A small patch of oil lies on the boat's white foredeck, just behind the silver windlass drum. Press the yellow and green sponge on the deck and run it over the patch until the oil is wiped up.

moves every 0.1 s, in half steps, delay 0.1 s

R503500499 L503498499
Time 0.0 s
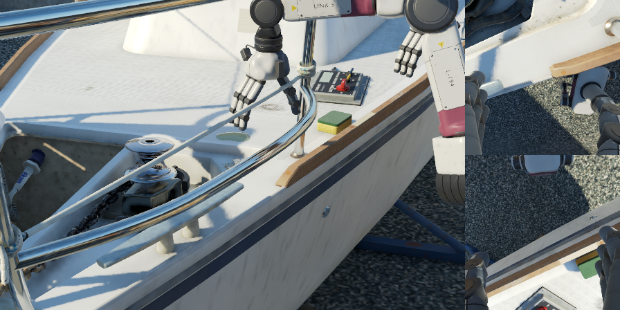C525 R621620657500600500412500453126t500425645i523574647m500574647r477574647e697571636 L515627588500600500588500547126t500576645i523426647m500426647r477426647e591565567

L503498499i500498499r500498499
Li500490495r500490495
Li500486493r500486493
Li500480489r500480489
Li500485491r500485491
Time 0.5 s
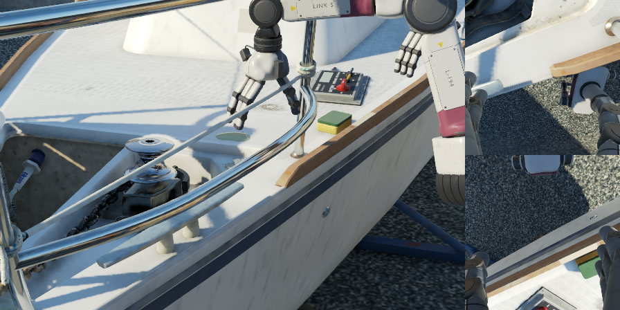C525 R621621657500600500412500453126t500425645i523574647m500574647r477574647e697571636 L515627588501600500588499547126t500576645i523412640m500426647r477412640e591565567

Li500487491r500487491
Li500491493r500491493
hold
Lt500499500m500501500
L494496494t500491500m500509500
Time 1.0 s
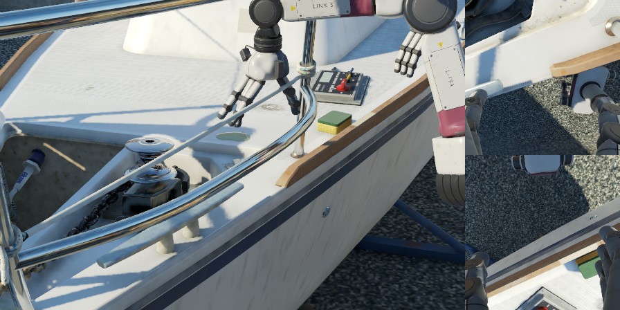C525 R621621657500600500412500453126t500425645i523574647m500574647r477574647e697571636 L515627588501600500588499547126t500575645i523399630m500426647r477399630e591565567

L479496486499502504500t500488500m500512500
L458490475494504506500t500489500m500511500
L436484460491504507500t500492499m500511499
L421472453488506511500t500493499m500504499
L417460452483506513500t500494500m500504500
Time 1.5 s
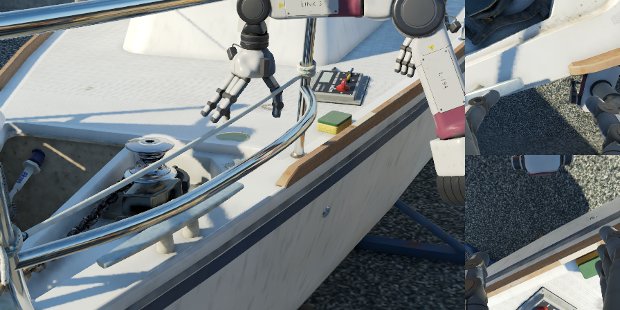C525 R621620657500600500412500453126t500425645i523574647m500574647r477574647e697571636 L501623580495600493589507545099t500561645i523399630m500443646r477399630e582568566

L424448452478506515500t500501501i500499499m500506501r500499499
L432438453473506516500t500492502i500501501m500522501r500501501
L440428453471506517500t500498499i500499499m500501500r500499499
L448422454469504516500t500498499m500497500
L460422452467500514500t500500498m500490499
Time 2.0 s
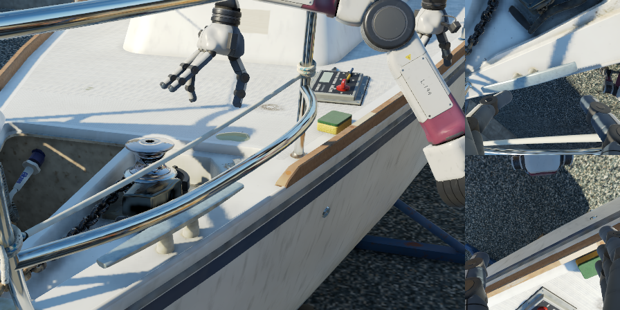C525 R621620657500600500412500453126t500425645i523574647m500574647r477574647e697571636 L483606566480593470589530536088t500556646i523399631m500451647r477399631e569575566

L472426448464498511500t500500499i500498498r500498498
L490442444463492504500
L513466439465486496500
L539490437471482487500
L563510437477478481500i500497497r500497497
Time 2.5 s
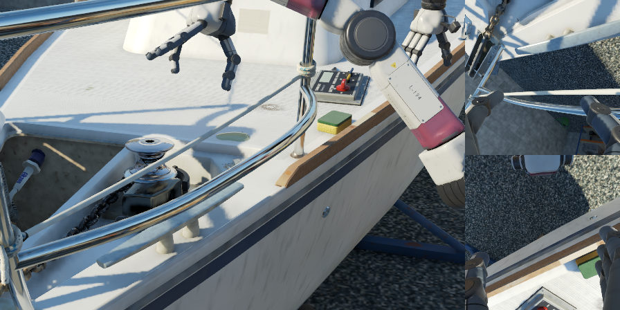C525 R621621657500600500412500453126t500425645i523574647m500574647r477574647e697571636 L483593550485580442586540532092t500556645i523399631m500446647r477399631e563579567

L578520441484478479500
L585526445491482478500
L592528450496484475500
L595526453500486477500
L596524456504490478500
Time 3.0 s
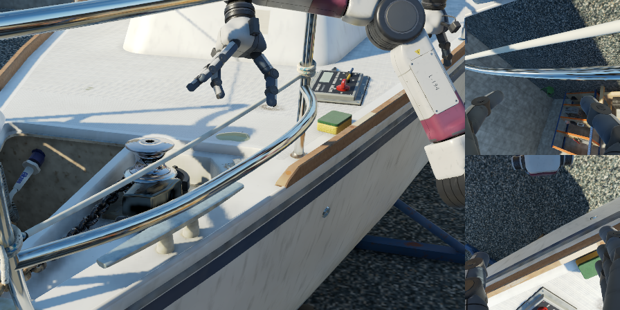C525 R621621657500600500412500453126t500425645i523574647m500574647r477574647e697571636 L507599535510575435587525543092t500556645i523399631m500446647r477399631e579571570

L598522458506492477500e563476501
L601524461508494477500e560486515
L601526468511496476500e560490515
L600530474513500475500e560494517
L601534478515502476500e560492511
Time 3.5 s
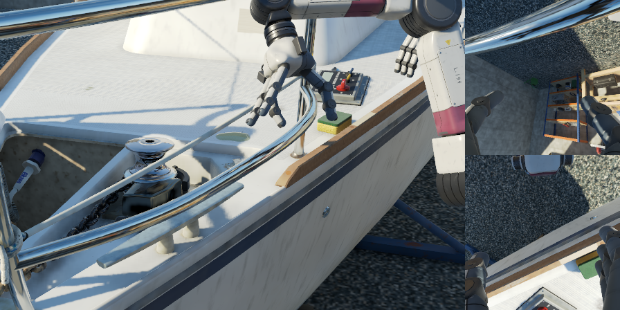C525 R621621657500600500412500453126t500425645i523574647m500574647r477574647e697571636 L533606525529576441588503547092t500556645i523399631m500446647r477399631e595567572

L599542490519506475500e559498514
L594552506522510474500e555502517
L581560522522514474500e549502511
L566564536524518475500
L554566547525520477500e538490482
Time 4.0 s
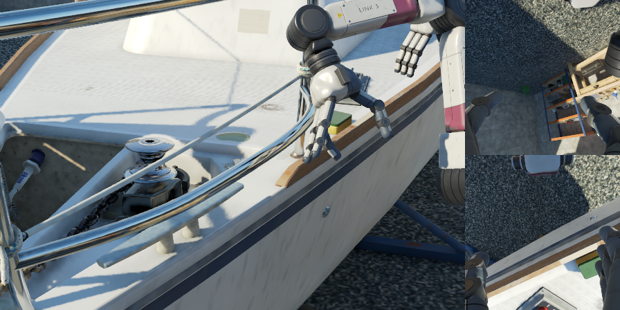C525 R621621657500600500412500453126t500425645i523574647m500574647r477574647e697571636 L557620528541577452590474535092t500556645i523399631m500446647r477399631e610566575

L546568555526520480500e533482461
L541568563526520482500e524482457
L537566570525520483500e516490474
L534564578527522484500e509492480
L535560582529522485500e505494485
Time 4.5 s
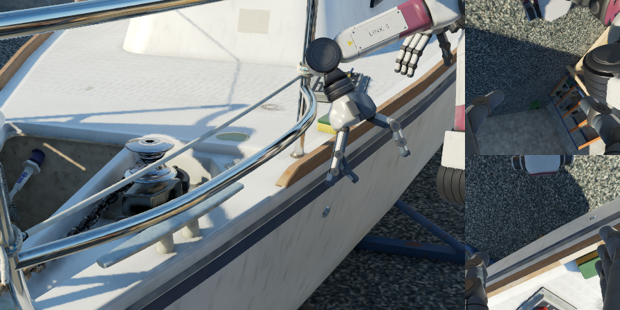C525 R621620657500600500412500453126t500425645i523574647m500574647r477574647e697571636 L567637543545579459589455511092t500556645i523399631m500446647r477399631e616564569

L536554583530520487500
L538550585530520487500
L542544591530520487500
L543538594531518490500e500494487
L543530594531518490500
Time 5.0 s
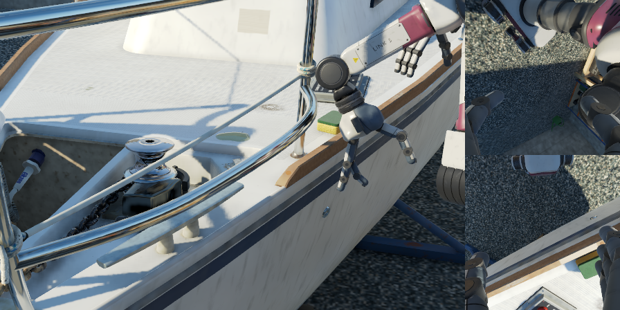C525 R621621657500600500412500453126t500425645i523574647m500574647r477574647e697571636 L579651569549583472580445478092t500556645i523399631m500446647r477399631e617563567

L542524596532516492500
L539516599534514495500
R499500502 L535508604533514497500
L527498605532512499500e481492481
L520488605532508501500e476492479
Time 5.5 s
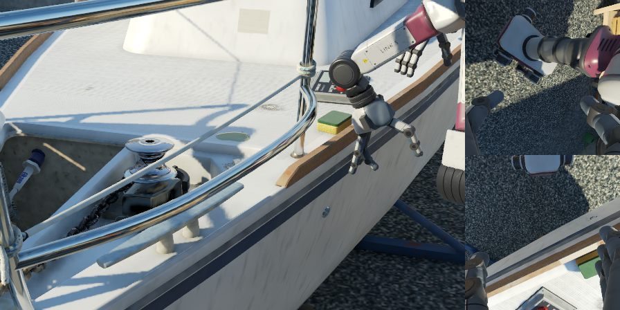C525 R621620657500600500412500453126t500425645i523574647m500574647r477574647e697571636 L590655596549586487572451451092t500556645i523399631m500446647r477399631e617562566

L508478605533504503500e486496491
L495470604531502507500e494502504
L484466605531500509500e492504510
L474466603528498512500
L465468600525496513500
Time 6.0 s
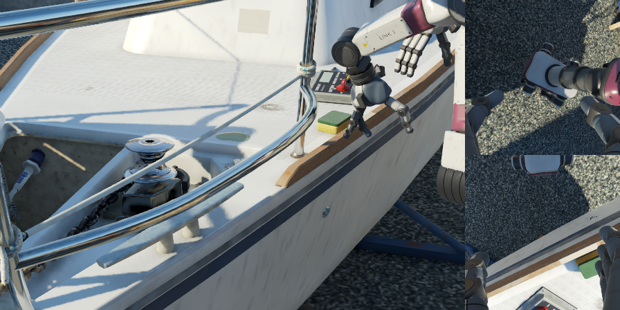C525 R621620657500600500412500453126t500425645i523574647m500574647r477574647e697571636 L588648624543590509573471438092t500556645i523399631m500446647r477399631e614563567

L457474597525496513500
L455482598523494514500
L450490599520494516500e481520542
L448498598520494516500e479524548
L447508596518494515500e474528548
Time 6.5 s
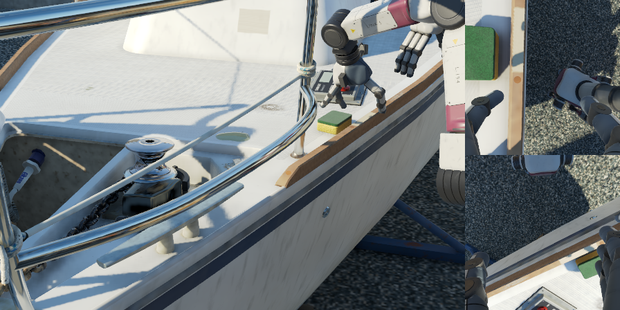C525 R621620657500600500412500453126t500425645i523574647m500574647r477574647e697571636 L576644651531591527578492437092t500556645i523399631m500446647r477399631e608568577

L448516592517492512500e472530549
L452522587515492512500e471534547
L462522571513494511500e476530538
L474518550510496508500
L484510528
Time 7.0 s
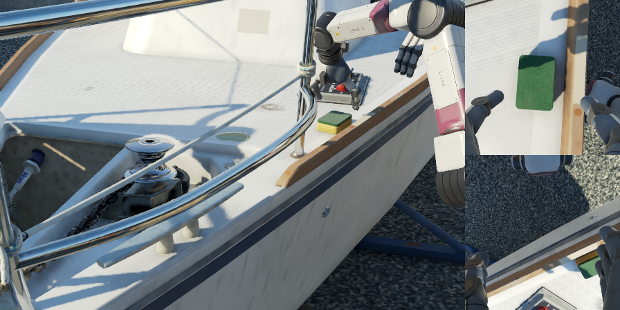C525 R621620657500600500412500453126t500425645i523574647m500574647r477574647e697571636 L565649671521590538581506441092t500556645i523399631m500446647r477399631e602576589

L492504512503498503500
hold
hold
L500502500t500499500i500498498m500501500r500498498
L503514503t500495500m500505500
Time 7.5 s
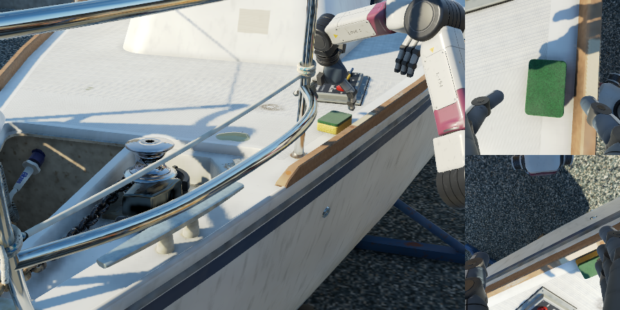C525 R621620657500600500412500453126t500425645i523574647m500574647r477574647e697571636 L564649672520590540581508442092t500556645i523399631m500446647r477399631e601576589

L508530507
L509548510m500505500e485508507
L509560512m500505500e478512509
L506554508t500498500
L503540503t500497500
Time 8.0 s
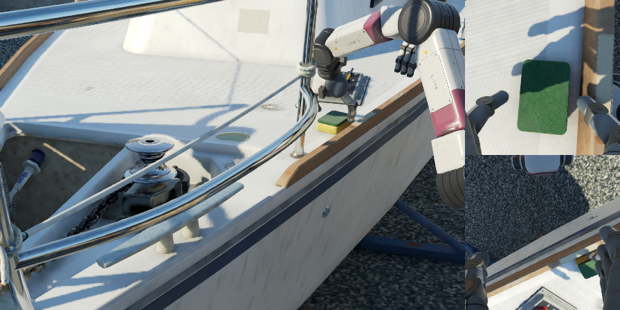C525 R621621657500600500412500453126t500425645i523574647m500574647r477574647e697571636 L566661674520590540581508442081t500551645i523400632m500452646r477400632e599578591

L502520501t500501500
L502506501t500496500i500498498m500508500r500498498
Lt500492500i500501501m500515499r500501501
Lt500490500i500505504m500516499r500505504
L500500500t500485499i500506505m500521497r500506505
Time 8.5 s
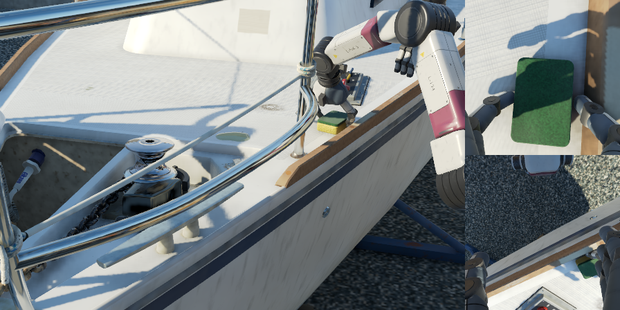C525 R621620657500600500412500453126t500425645i523574647m500574647r477574647e697571636 L567665675520590540581508442064t500545645i523401633m500463646r477401633e597580593

Lt500482498i500507505m500522495r500507505
Lt500482497i500506504m500521494r500506504
L500498500t500483497i500505503m500519495r500505503
L500492500t500488498i500506504m500512498r500506504
L498484499t500492500i500507504m500507500r500506504
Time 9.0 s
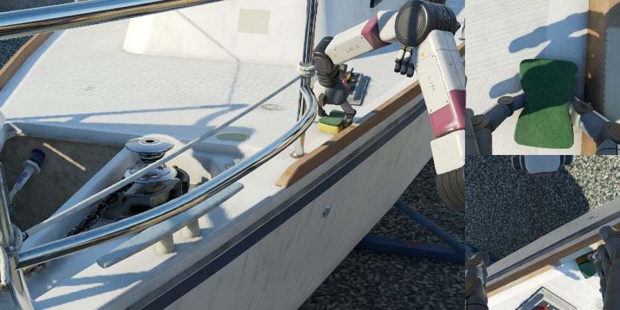C525 R621620657500600500412500453126t500425645i523574647m500574647r477574647e697571636 L567664675520590540581508442034t500531644i523411640m500479644r477411640e598579592

L492476499t500495500m500504500
L484474497t500496500i500502501m500504500r500501500
L482478496t500496500m500503500r500497498
L486486497t500497500i500496498r500495497
L492494499i500494496m500503499r500495497
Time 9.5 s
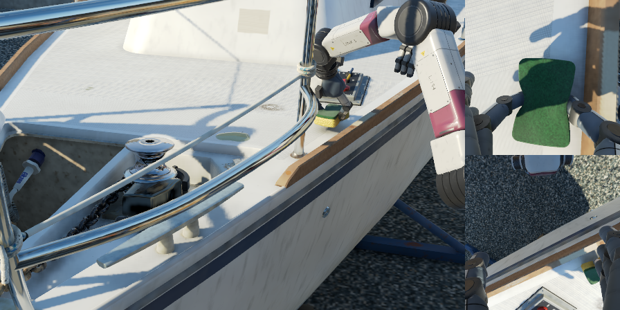C525 R621620657500600500412500453126t500425645i523574647m500574647r477574647e697571636 L564658674519590540581508442040t500532645i523416642m500474647r477414641e597578591

Lt500497500i500492495r500494496
L500500500i500492494m500504499r500494495
Lt500497499i500493495r500494495
L500500500i500494496m500504499r500495496
L493500502498492499500i500495496r500495496
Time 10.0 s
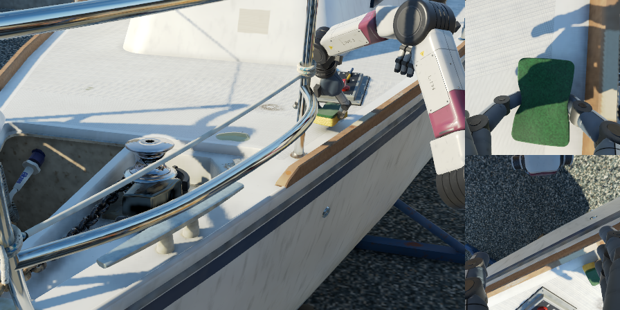C525 R621620657500600500412500453126t500425645i523574647m500574647r477574647e697571636 L563658674519590540581508442044t500534645i523404635m500471647r477405635e596578591

L482500502497482501500r500496497
L469500504496470501500t500497500i500498498
L460500505496458501500
L454500505497450503500i500498499r500499499e515506512
L450498503499446504500r500499499e504504506
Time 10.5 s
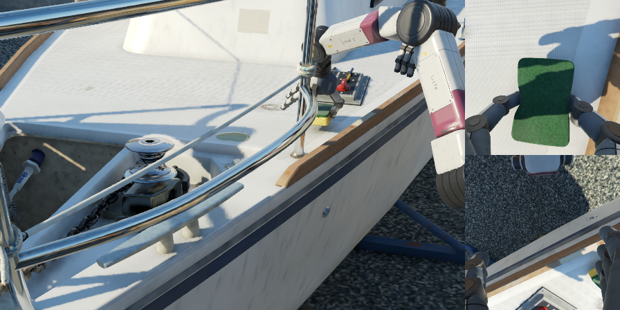C525 R621620657500600500412500453126t500425645i523574647m500574647r477574647e697571636 L555658675509591540593507465046t500534645i523401632m500470647r477401632e599580593

L448500503499444502500e502506507
L448502503502446501500r500499499e503508510
L448502503506446502500i500499499e502506507
L446500502506446502500e501508509
L437500499502446501500e496522522
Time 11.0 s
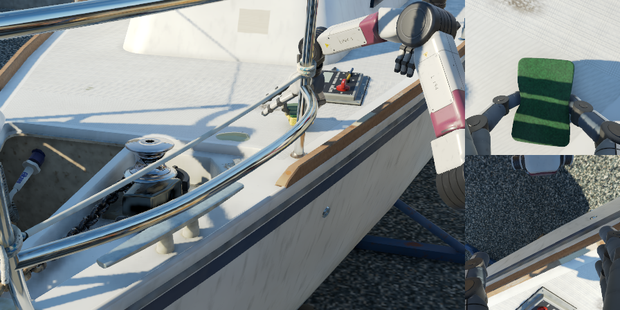C525 R621620657500600500412500453126t500425645i523574647m500574647r477574647e697571636 L539658676485590540598507520046t500535645i523399631m500470647r477400631e599582596

L423502496498446499500
L416506491496446499500i500501500
L415506487496446499500
L417506481500446500500
L421508478501446503500i500499500
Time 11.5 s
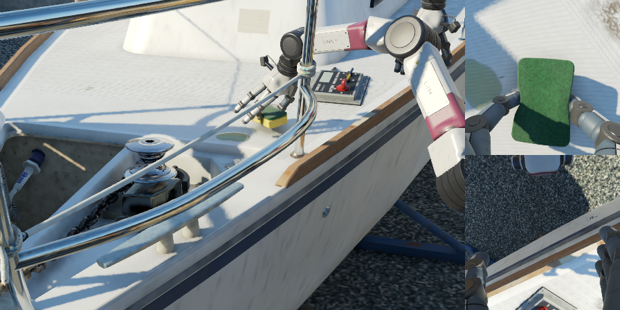C525 R621620657500600500412500453126t500425645i523574647m500574647r477574647e697571636 L517659673469592526575507565046t500535645i523400631m500470647r477400631e593594604

L430512482501452504500
L439516487501460504500
L446522490502464505500
L451526489502466505500
L453522483501476503500
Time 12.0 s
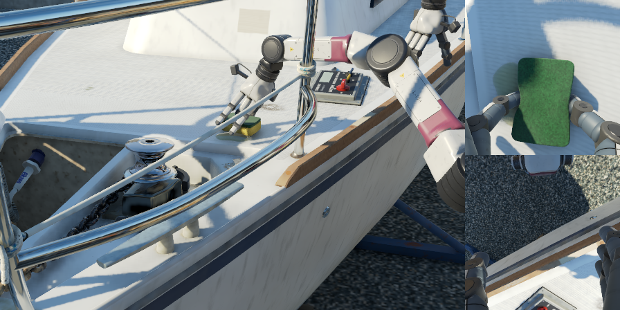C525 R621620657500600500412500453126t500425645i523574647m500574647r477574647e697571636 L500664668459590513545508589046t500535645i523399631m500470647r477400631e584606609

L454514475501488503500i500499499
L461508461
L474504448
L496502446i500499499
L517504451
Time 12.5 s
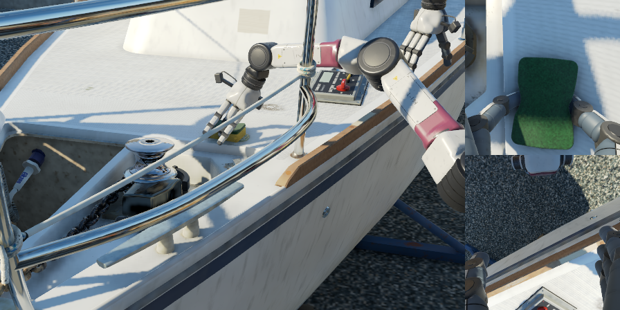C525 R621620657500600500412500453126t500425645i523574647m500574647r477574647e697571636 L492666659457590511540508592046t500535645i523400631m500471647r477400631e581605607

L538502471
L549502494
L547504523
L535502544
L515504554
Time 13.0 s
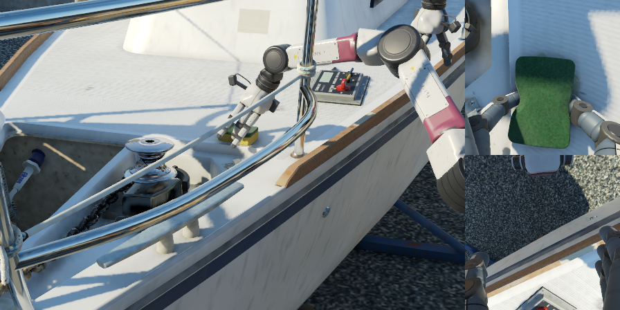C525 R621620657500600500412500453126t500425645i523574647m500574647r477574647e697571636 L503666658457589511540508591047t500534645i523400632m500470647r477400631e592599608

L497502556
L475504542
L456504523
L449504495
L455504471
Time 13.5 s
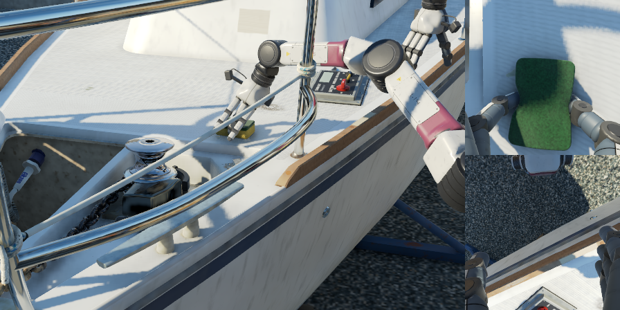C525 R621620657500600500412500453126t500425645i523574647m500574647r477574647e697571636 L496666666457590510540508591046t500534645i523400632m500470647r477400631e582608609

L470500453
L487500447
L511502451e534464493
L532498463e547466498
L545482482
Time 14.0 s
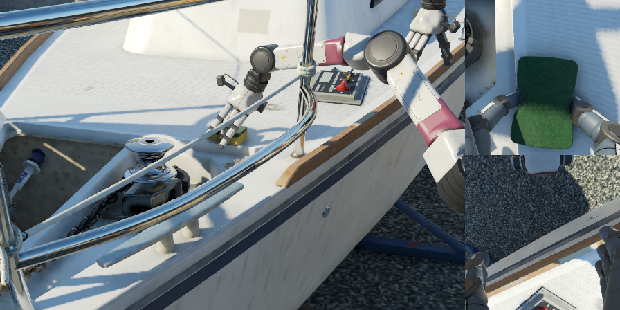C525 R621620657500600500412500453126t500425645i523574647m500574647r477574647e697571636 L495666654457590511540508591046t500534646i523400632m500470647r477400631e587599606

L551466501498502499500
L550464515497512497500
L551474524494524494500
L551486529491538490500
L554492532491548490500
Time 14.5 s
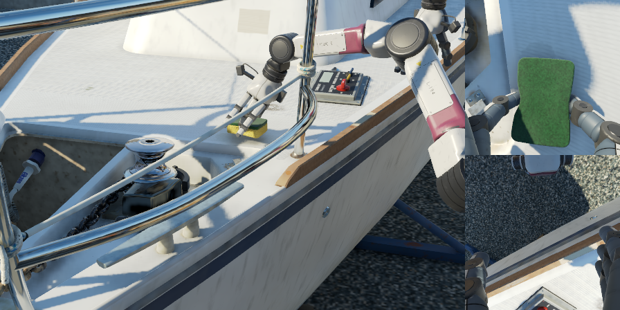C525 R621620657500600500412500453126t500425645i523574647m500574647r477574647e697571636 L508659657461591513551509585046t500534646i523400632m500470647r477400631e595594605

L556496535491552488500
L556498533493554489500
L557498531494554492500
L558500527496554492500
L561498526499554491500
